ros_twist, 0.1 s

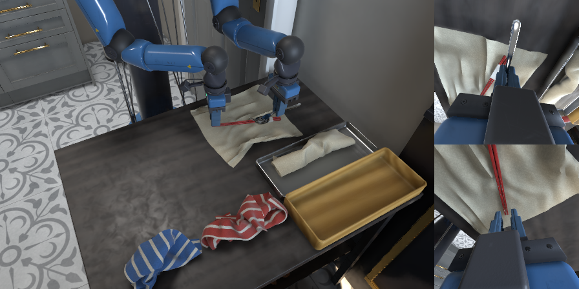R 427 53 36, 0 -1 -100, 95 -32 0, 20. L 501 243 53, -1 0 -100, 100 2 -1, 7. Base. Camera 1104 -284 790, -58 30 -76, 46 89 -1

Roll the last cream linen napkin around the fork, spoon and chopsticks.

right_twist: {linear: {x: -0.003, y: 0.013, z: -0.002}, angular: {x: 0.00, y: 0.00, z: 0.00}}
right_gripper: {position: 0.020}
left_twist: {linear: {x: 0.006, y: 0.011, z: 0.002}, angular: {x: -0.02, y: 0.00, z: -0.08}}
left_gripper: {position: 0.004}
cmd_vel: {linear: {x: 0.000, y: 0.000}, angular: {z: 0.00}}
